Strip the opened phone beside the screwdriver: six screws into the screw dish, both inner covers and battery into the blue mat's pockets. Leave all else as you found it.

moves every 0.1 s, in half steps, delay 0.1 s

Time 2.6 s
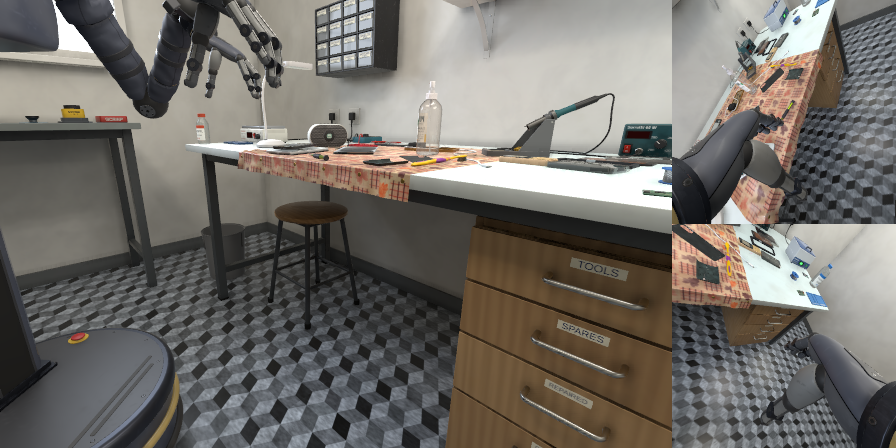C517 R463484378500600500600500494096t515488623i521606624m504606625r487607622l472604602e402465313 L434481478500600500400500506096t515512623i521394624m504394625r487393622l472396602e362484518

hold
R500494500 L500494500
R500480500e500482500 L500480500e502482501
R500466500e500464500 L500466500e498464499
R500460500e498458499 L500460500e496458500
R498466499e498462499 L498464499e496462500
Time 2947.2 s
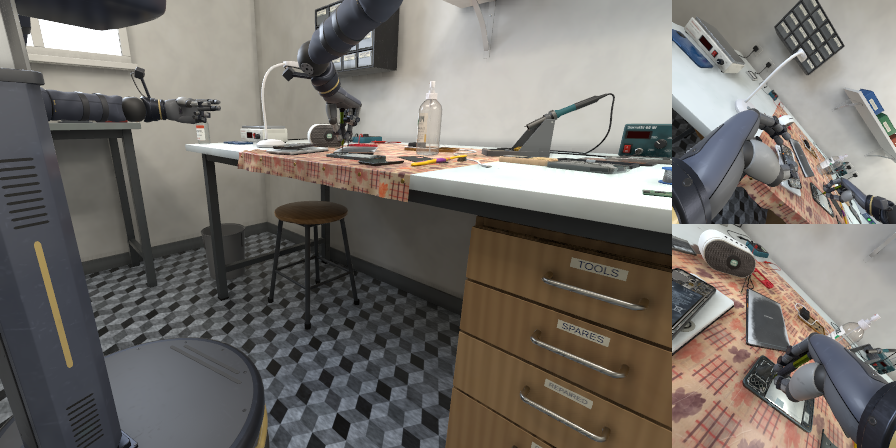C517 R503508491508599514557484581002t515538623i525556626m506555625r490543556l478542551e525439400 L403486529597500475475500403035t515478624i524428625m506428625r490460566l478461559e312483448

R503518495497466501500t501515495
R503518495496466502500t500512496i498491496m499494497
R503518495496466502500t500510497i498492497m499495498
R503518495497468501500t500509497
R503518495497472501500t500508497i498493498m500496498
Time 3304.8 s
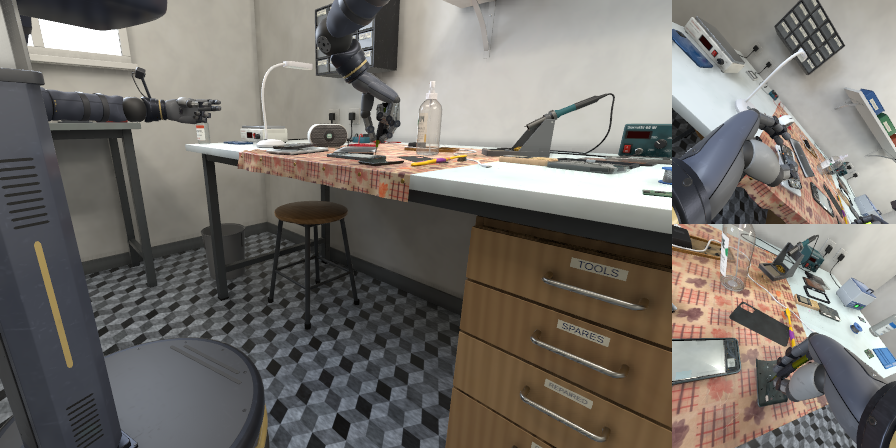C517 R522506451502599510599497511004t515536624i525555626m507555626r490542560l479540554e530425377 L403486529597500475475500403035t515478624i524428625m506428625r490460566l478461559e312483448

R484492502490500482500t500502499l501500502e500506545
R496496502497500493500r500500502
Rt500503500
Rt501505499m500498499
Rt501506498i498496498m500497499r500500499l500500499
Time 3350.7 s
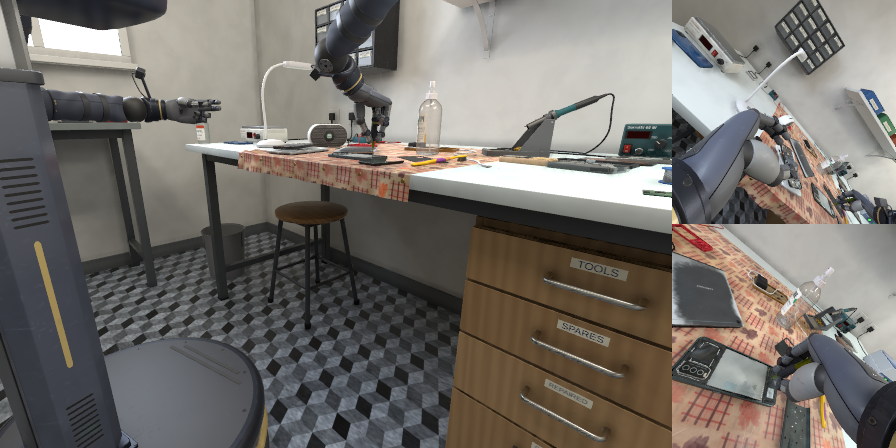C517 R522508474514599510582483555003t515537624i524554625m506555625r490543556l478542551e529426393 L403486529597500475475500403035t515478624i524428625m506428625r490460566l478461559e312483448

R502500497
R504498498
R504498498
R502500497
R502500497
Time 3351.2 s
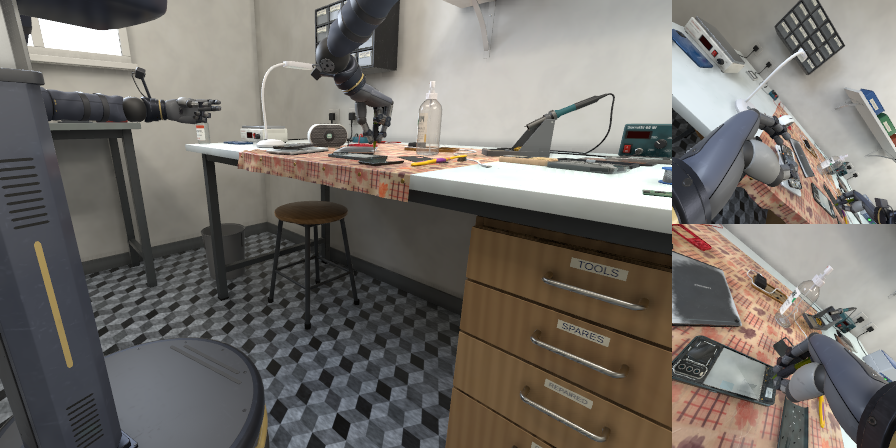C517 R523508473514599510582483555003t515537624i524554625m506555625r490543556l478542551e530426391 L403486529597500475475500403035t515478624i524428625m506428625r490460566l478461559e312483448

hold
hold
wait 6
R501500498
hold
R501500498
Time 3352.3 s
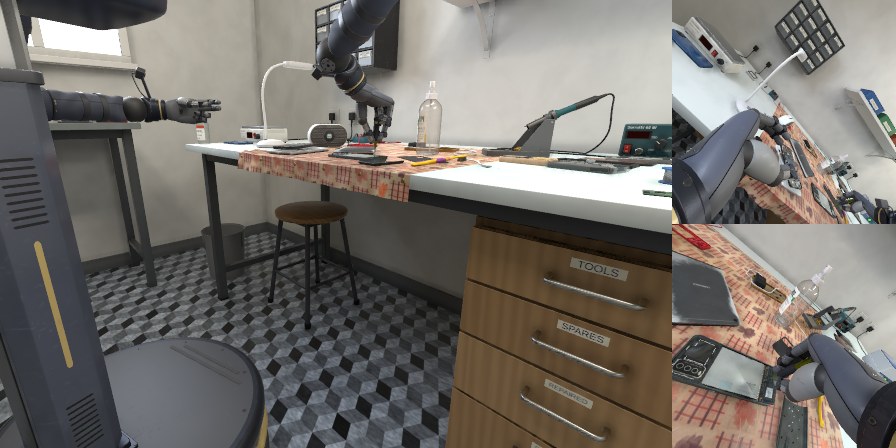C517 R523508473514599510581483555003t515537624i524554625m506555625r490543556l478542551e530426391 L403486529597500475475500403035t515478624i524428625m506428625r490460566l478461559e312483448

R501500498
R501500498
R501500498
hold
hold
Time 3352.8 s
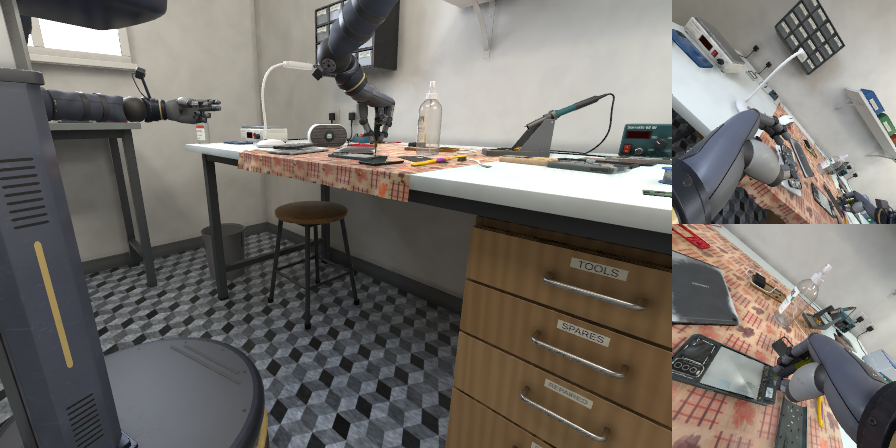C517 R524508472514599510581483555003t515537624i524554625m506555625r490543556l478542551e530426390 L403486529597500475475500403035t515478624i524428625m506428625r490460566l478461559e312483448

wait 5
R497498501
R495498504
R492500505
R492500505
R492500505
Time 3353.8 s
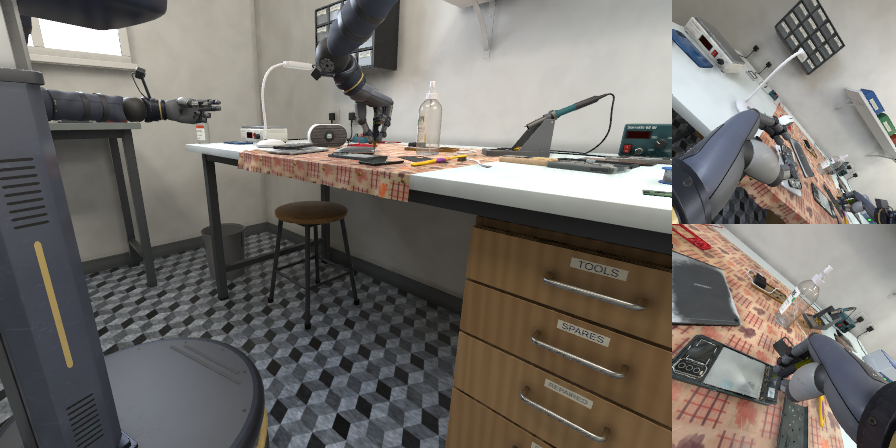C517 R522508473514599510582483555003t515537624i524554625m506555625r490543556l478542551e530426391 L403486529597500475475500403035t515478624i524428625m506428625r490460566l478461559e312483448

R495500504
R495500504
hold
R497502501
hold
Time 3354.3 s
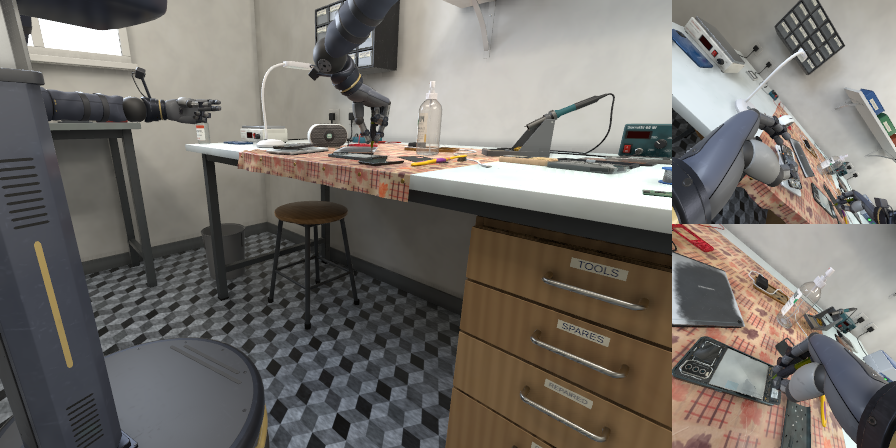C517 R521508474514599510581483555003t515537624i524554625m506555625r490543556l478542551e529427393 L403486529597500475475500403035t515478624i524428625m506428625r490460566l478461559e312483448

R499500502
hold
R499498502
hold
R496500502
hold
R500500500
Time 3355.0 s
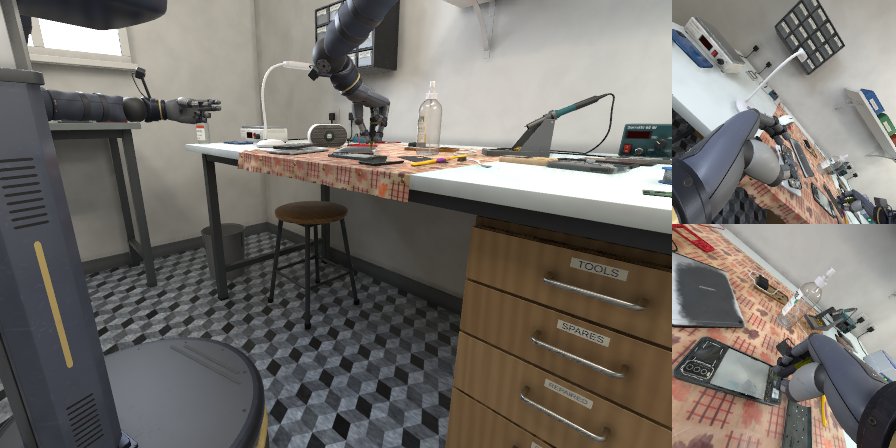C517 R521508474514599510581483555003t515537624i524554625m506555625r490543556l478542551e529427393 L403486529597500475475500403035t515478624i524428625m506428625r490460566l478461559e312483448

hold
hold
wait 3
R500502500
hold
R500504500
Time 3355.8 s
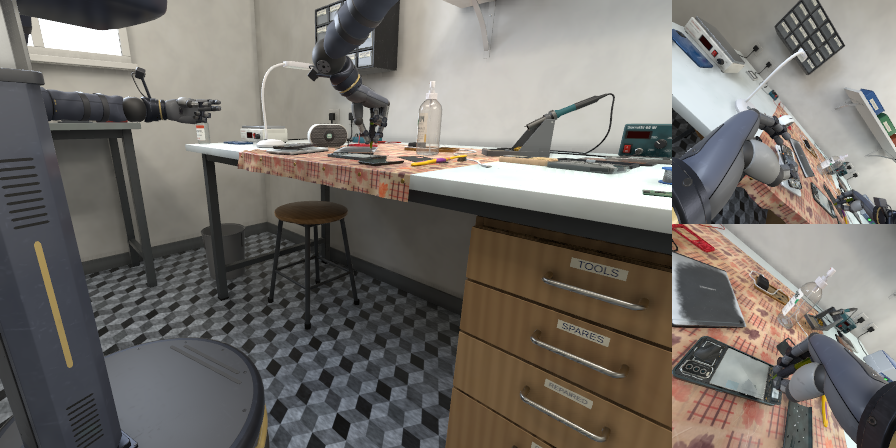C517 R521509475514599510582483555003t515537624i524554625m506555625r490543556l478542551e529427393 L403486529597500475475500403035t515478624i524428625m506428625r490460566l478461559e312483448

hold
R498502499
hold
hold
hold
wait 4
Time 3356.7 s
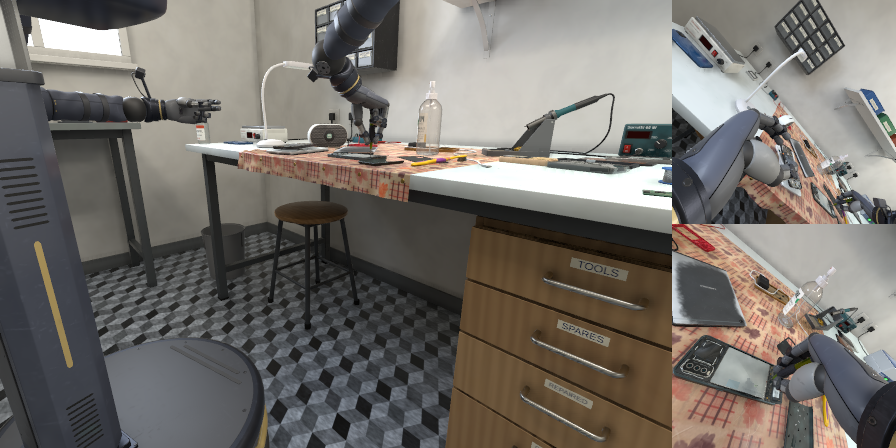C517 R521509474514599510581483555003t515537624i524554625m506555625r490543556l478542551e529428393 L403486529597500475475500403035t515478624i524428625m506428625r490460566l478461559e312483448

hold
R500502500502500501500
R504502498506500506500
R507502493511500512500t502513496i498493498
R508504491515500514500t502514495i498492497m499493496e504490467
R508504491515500514500t502516495i497491497e503490469
R509504494514500516500t501516494m499492496e501498465
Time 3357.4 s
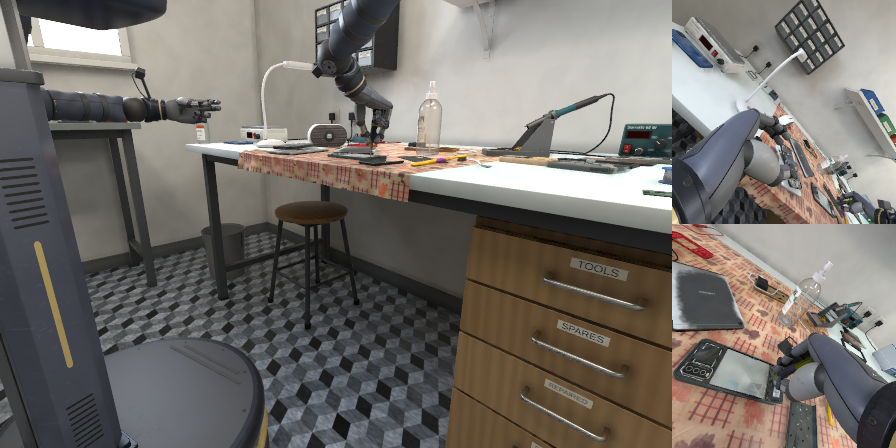C517 R521509474507598518583485554002t516537624i525554626m506555625r490543556l478542551e530427388 L403486529597500475475500403035t515478624i524428625m506428625r490460566l478461559e312483448

R509504494514500516500e499502464
R508506491513500513500i498490496m500493497e499500468
R508506491515500514500
R509506494515500514500
R509506494513500513500
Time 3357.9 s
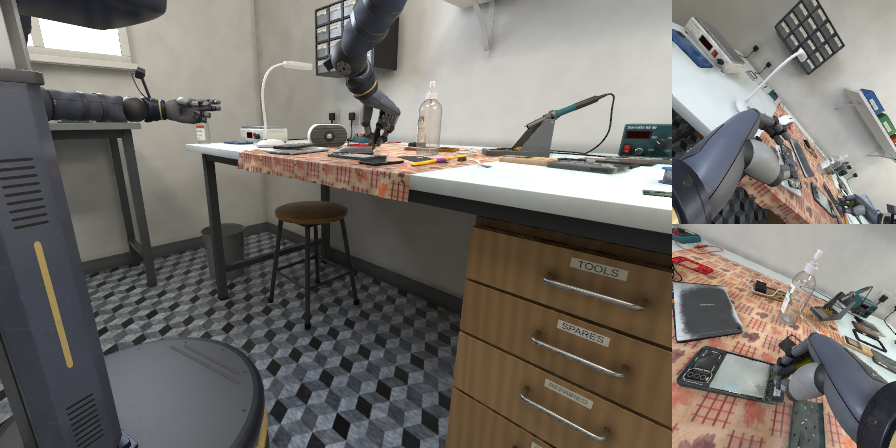C517 R523510472493595531584489553001t515538624i525554626m506555625r490543556l478542551e530426379 L403486529597500475475500403035t515478624i524428625m506428625r490460566l478461559e312483448

hold
R501502498502500504500
R500502500
hold
hold
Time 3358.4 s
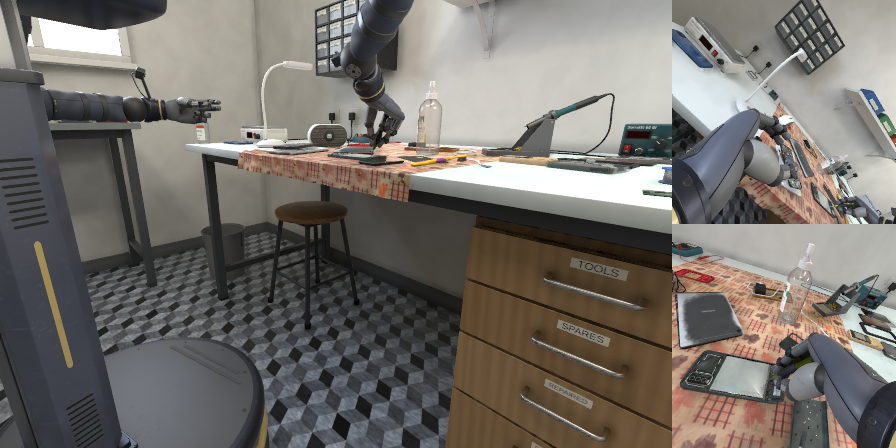C517 R524510471487592536585492552001t515538624i525554626m506555625r490543556l478542551e529426375 L403486529597500475475500403035t515478624i524428625m506428625r490460566l478461559e312483448

hold
hold
hold
hold
R504504498506500506500
R506508494513500513500
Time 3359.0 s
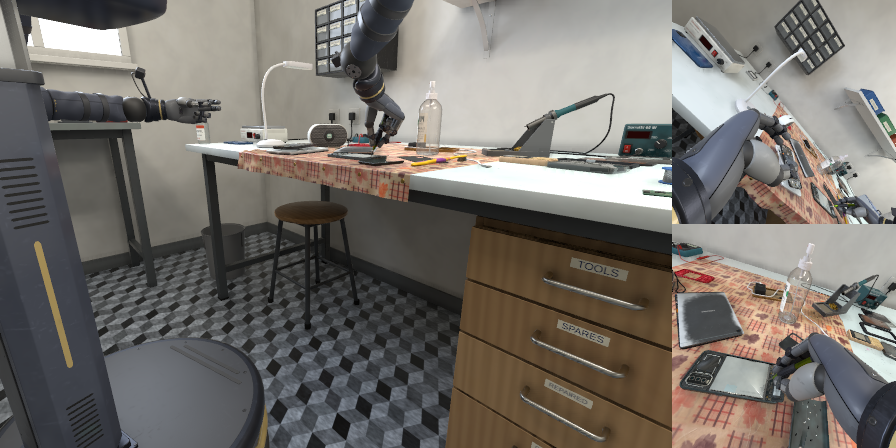C517 R524510471486592537585492552001t515538624i525554626m506555625r490543556l478542551e529426375 L403486529597500475475500403035t515478624i524428625m506428625r490460566l478461559e312483448

R508508491516500515500
R507508493516500515500
R509510494516500515500
R509510494515500517500
R507510493515500517500
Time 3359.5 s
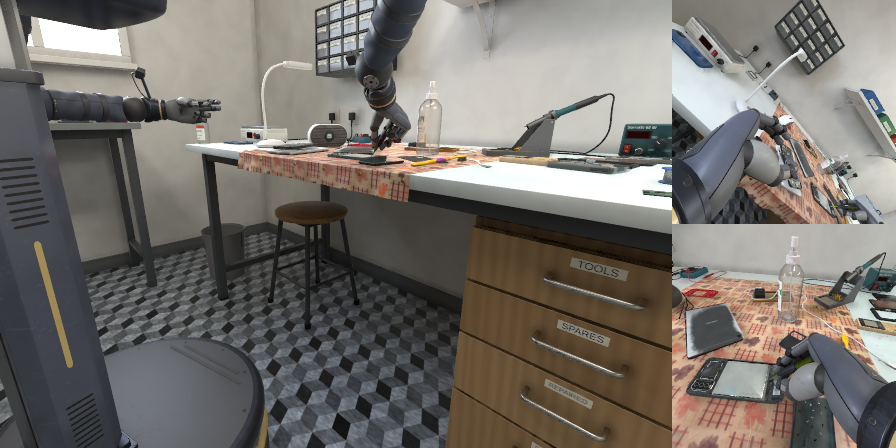C517 R525512470473582550586497551001t515538624i525554626m506555625r490543556l478542551e528428369 L403486529597500475475500403035t515478624i524428625m506428625r490460566l478461559e312483448

R506510494516500515500
hold
R501504498
R500502500500500500500
hold
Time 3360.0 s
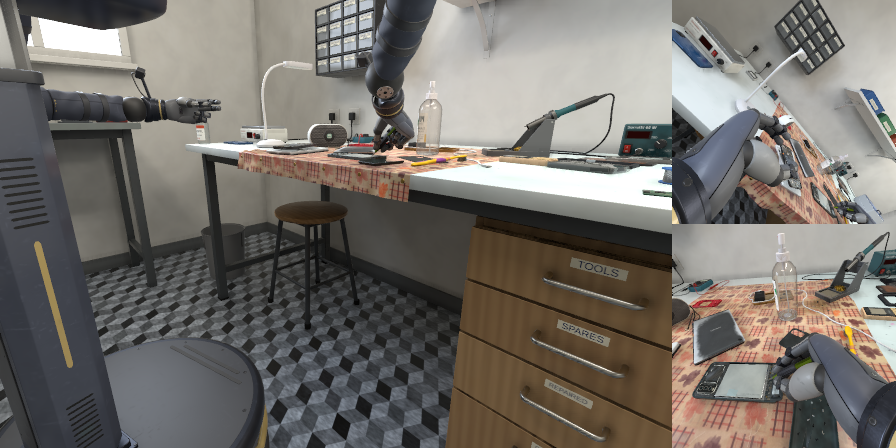C517 R526513469466575557586500551001t515538624i525554626m506555625r490543556l478542551e527430365 L403486529597500475475500403035t515478624i524428625m506428625r490460566l478461559e312483448

hold
hold
hold
hold
R501498498
R503492499498500499500
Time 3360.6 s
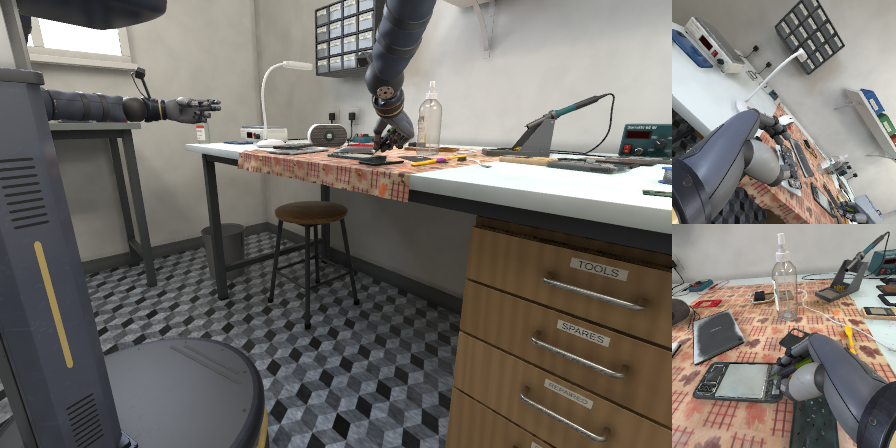C517 R526513469466575557586500551002t515538624i525554626m506555625r490543556l478542551e526430365 L403486529597500475475500403035t515478624i524428625m506428625r490460566l478461559e312483448

R501484503494498491500
R494478506486496481500
R491476511480494475500t501511497i497494498m500495497
R487476513477492473500
R487476513475492472500
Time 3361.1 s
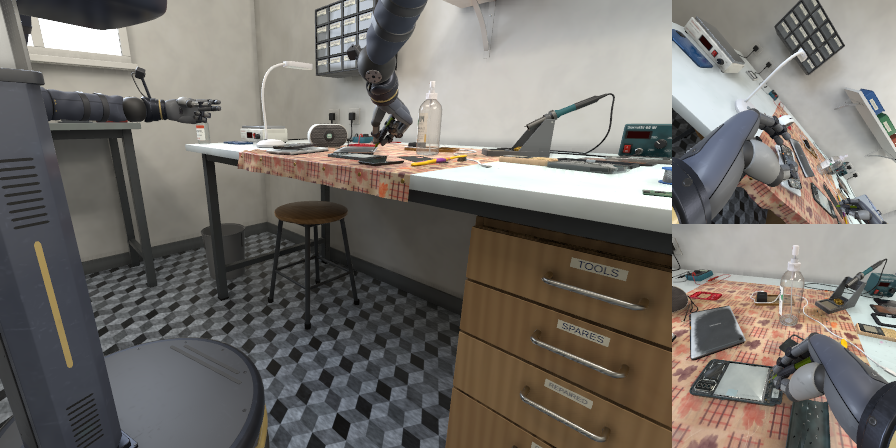C517 R526508470476585547584493554002t515537624i525554626m506555625r490543556l478542551e528426367 L403486529597500475475500403035t515478624i524428625m506428625r490460566l478461559e312483448

R487478513475492472500t501511496
R485478512475492472500
R484476514478492472500e508486543
R486478515478492472500
R485480516478492472500
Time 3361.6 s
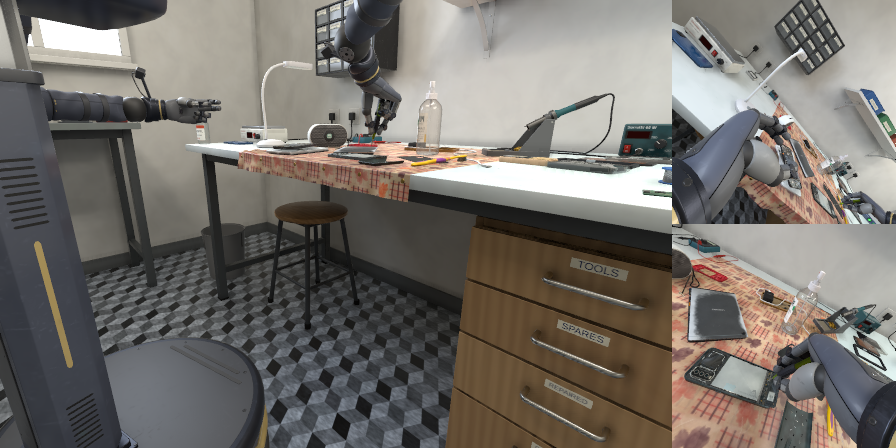C517 R523502472499597525576485563002t515537624i524555626m506555625r490543556l478542551e530423376 L403486529597500475475500403035t515478624i524428625m506428625r490460566l478461559e312483448

R479482518477492473500
R474486521479488477500
R456492538485478490500
R438502553488468500500e496492562
R430506560491464503500
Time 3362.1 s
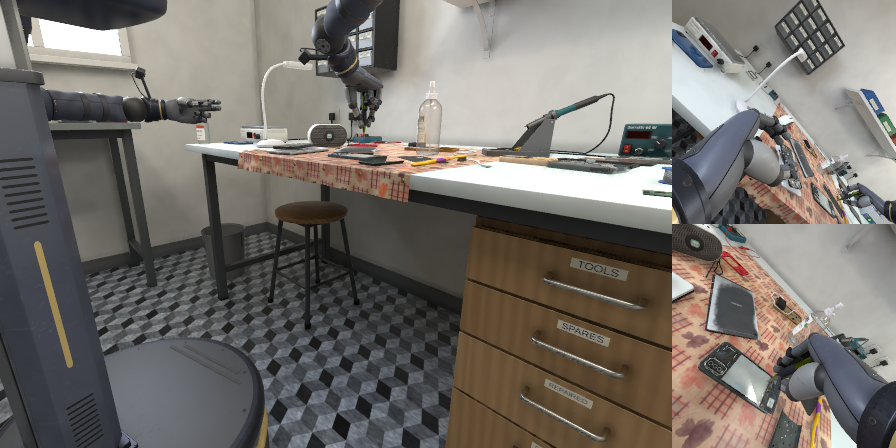C517 R514499479514599509563485576002t515537624i524555626m506555625r490543556l478542551e530422391 L403486529597500475475500403035t515478624i524428625m506428625r490460566l478461559e312483448

R428508561492464505500
R428508561491464506500t501513496i498492497m500494497
R429508559491464506500t501512496e482490569
R428508561492464505500t501513496i498491497m500493497
R430510557492466505500t501515494i497491496m500492496
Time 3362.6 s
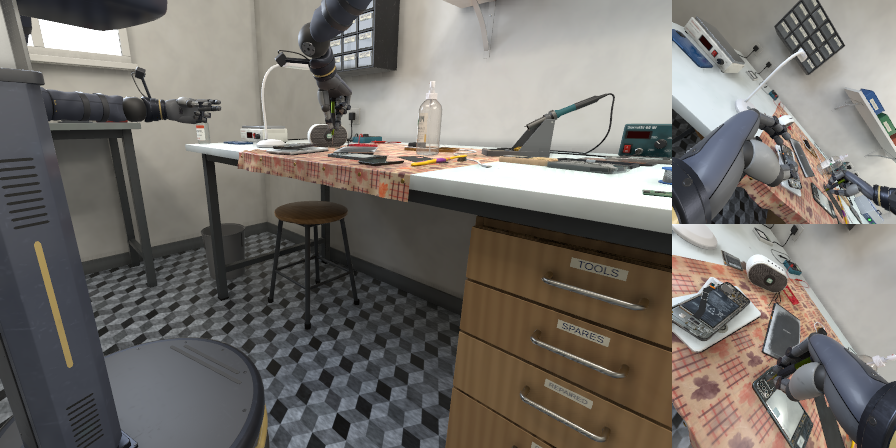C517 R494501496507600503533494594002t515537624i525554626m506555625r490543556l478542551e527420410 L403486529597500475475500403035t515478624i524428625m506428625r490460566l478461559e312483448

R451516540495476504500t501516494
R474522521498488503500i497491496
R491526506t501513495i498492497m500493497
R499524502t501511496i498493497m500495497
R500520500
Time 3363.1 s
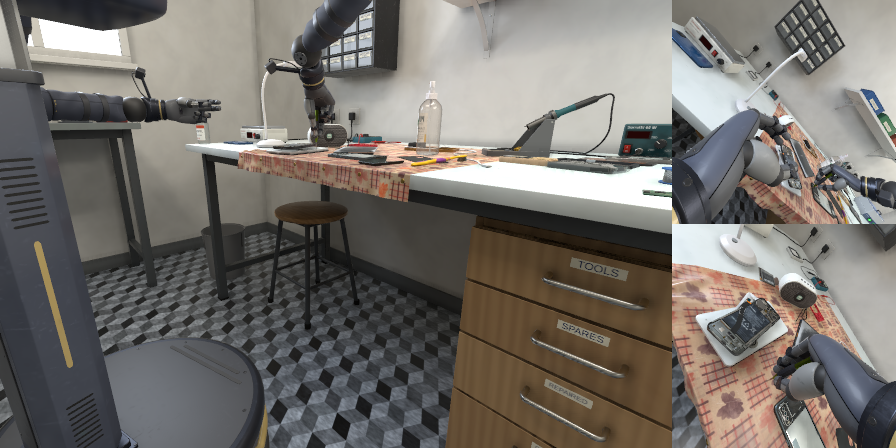C517 R484507504505600500518499598002t515537624i524554626m506555625r490543556l478542551e522422421 L403486529597500475475500403035t515478624i524428625m506428625r490460566l478461559e312483448

R500516500e498504503
R500512500
R501508498
Rt501513496i498492498m499494498
R501508498500500500500t501515495i498491497m499493497
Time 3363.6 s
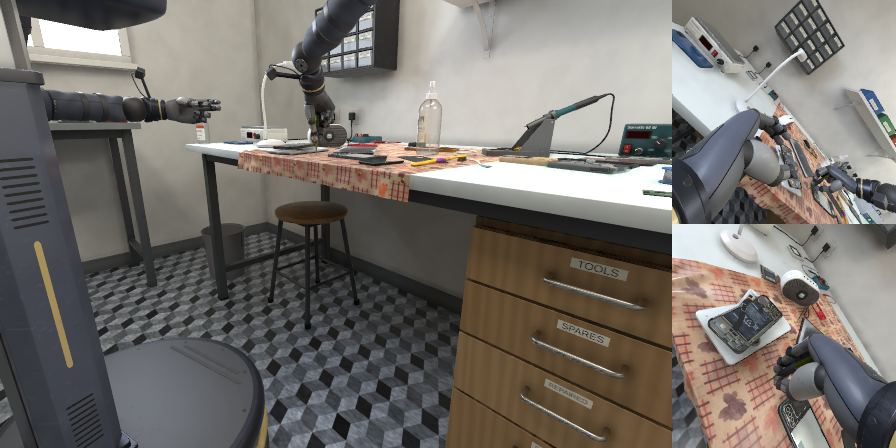C517 R484510504505600501518498598002t515537624i524555625m506555625r490543556l478542551e521424422 L403486529597500475475500403035t515478624i524428625m506428625r490460566l478461559e312483448

Rt502516494i497490496m500492496
Rt502516494
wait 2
Rt501508497i499495498m500496498
Rt499500500i500499500m499500500
Rt500499500i500501500m500501500
Rt500498500i500503500m500503500
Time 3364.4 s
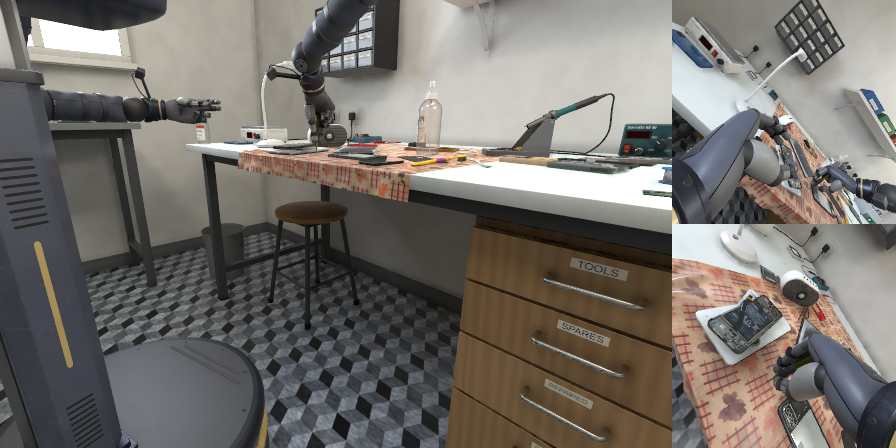C517 R484510504505600502518498598004t515536624i525554626m506555625r490543556l478542551e521424422 L403486529597500475475500403035t515478624i524428625m506428625r490460566l478461559e312483448

Rt500497500i500504500m501504500
hold
Rt500498500i499502500m500502500
Rt500501500i499503500m500502500r500499501l500499501
Rt500501500r500499502
Rr500498506l501498505
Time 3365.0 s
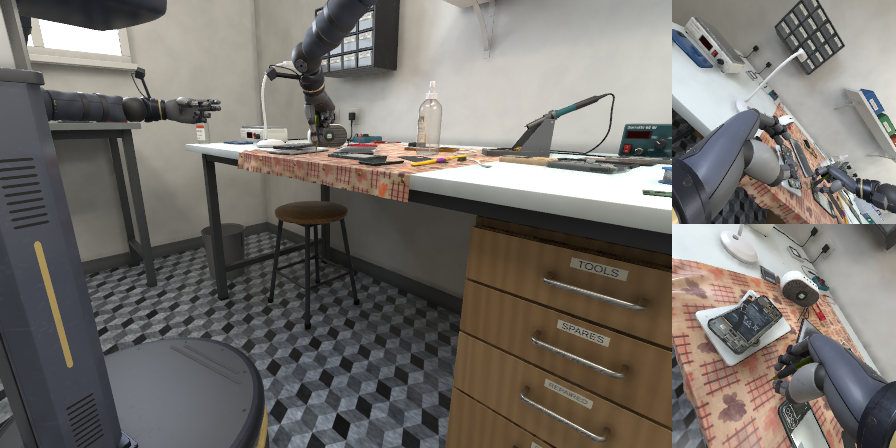C517 R484510504505600502518497598012t515533624i524559626m506560625r490543556l478542551e521424422 L403486529597500475475500403035t515478624i524428625m506428625r490460566l478461559e312483448

Rt500499500r500499504l501499504
Rt500499500r500497504l501499506
Rr500498503l500499504
R502504497r500499503l500499504
R502500497l500500502
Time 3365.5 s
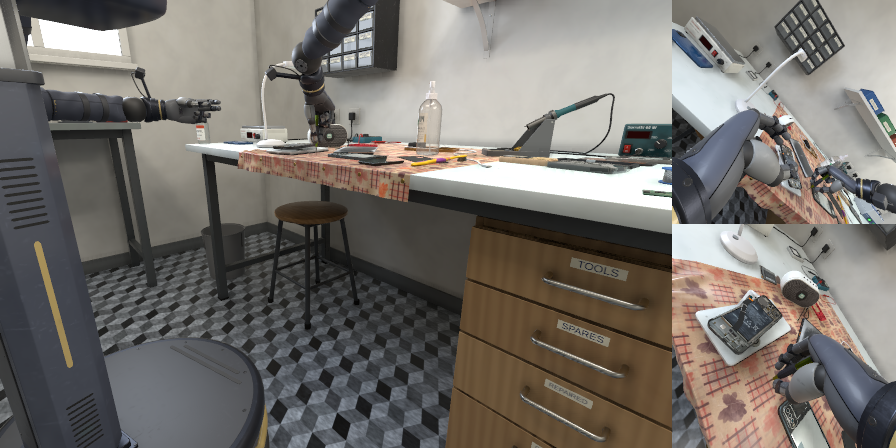C517 R484510504505600502518497598013t515533624i524561626m507561625r490539562l479539558e521424422 L403486529597500475475500403035t515478624i524428625m506428625r490460566l478461559e312483448

R501498498r500501502
R500494500
R500490500498500499500
R501486503r500500501
R501484503497498501500
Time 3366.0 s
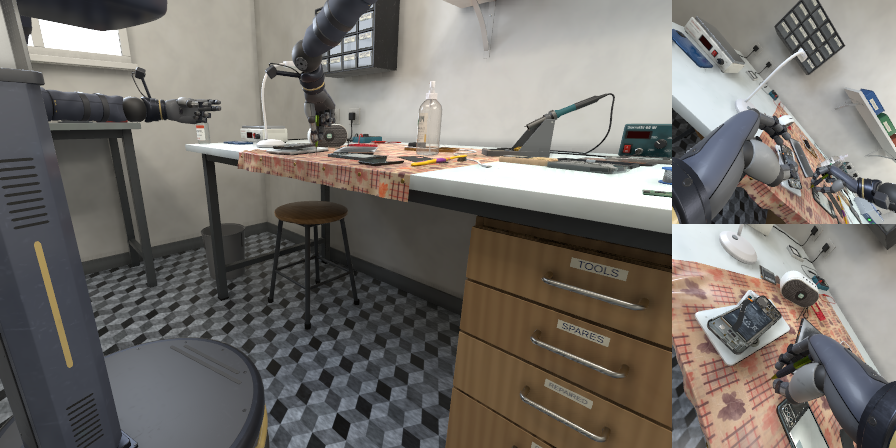C517 R485509504505600501518498598013t515533624i524561626m507561625r490540565l478539560e521423422 L403486529597500475475500403035t515478624i524428625m506428625r490460566l478461559e312483448

R499484502496498500500
R499484502
R498484503498500499500
R501486503496500500500
R501486503496500500500
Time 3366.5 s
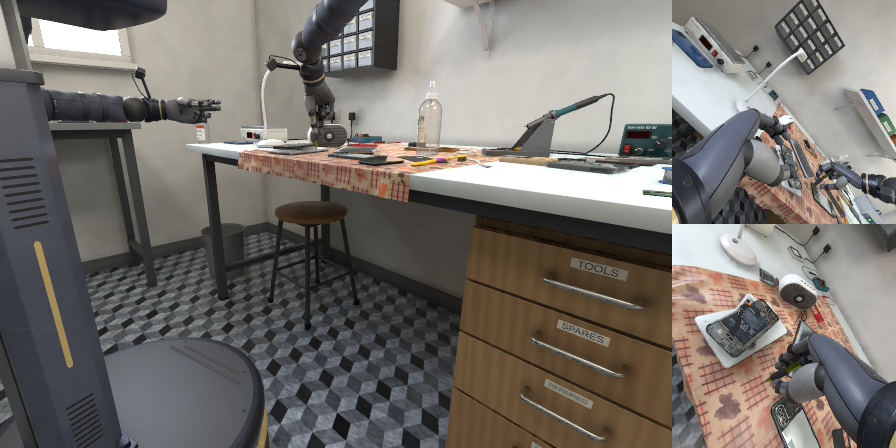C517 R484504505505600498517501598013t515533624i524561626m507561625r490540566l478539560e521420423 L403486529597500475475500403035t515478624i524428625m506428625r490460566l478461559e312483448

R502488501
R500494500
hold
hold
Rt500505500i500494500m500495500
